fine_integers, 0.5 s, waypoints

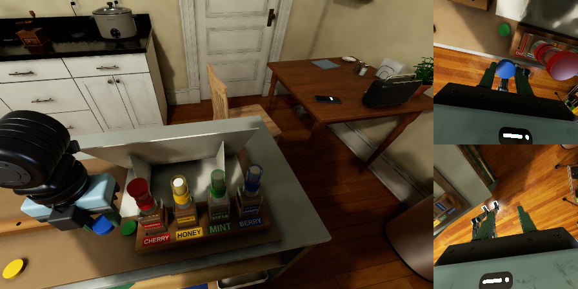R 360 -442 321, 0 0 -100, -17 -98 0, 49. L 317 222 209, 0 0 -100, 16 -99 0, 40. Base. Head -1 45. Camera 165 -1 573, 71 -1 -71, -2 -100 0
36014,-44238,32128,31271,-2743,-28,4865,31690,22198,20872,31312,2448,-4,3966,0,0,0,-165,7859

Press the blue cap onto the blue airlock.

36002,-44227,32126,31280,-2743,-27,4865,30043,5917,26098,31315,2455,-36,2574,4,14,0,-162,7859
